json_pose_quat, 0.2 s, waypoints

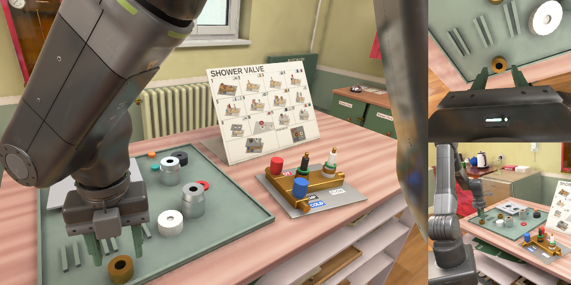R 259 407 61, 0 0 -100, 31 -95 0, 52. Base. Camera -36 252 418, 89 1 -45, 3 -100 3
{"arm": {"position": [0.259, 0.407, 0.061], "rotation": [0.002, 0.988, 0.155, -0.001], "gripper": 0.052}, "base": [0.000, 0.000, 0.000]}

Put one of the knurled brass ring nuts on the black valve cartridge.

{"arm": {"position": [0.258, 0.410, 0.057], "rotation": [0.002, 0.986, 0.169, -0.001]}}
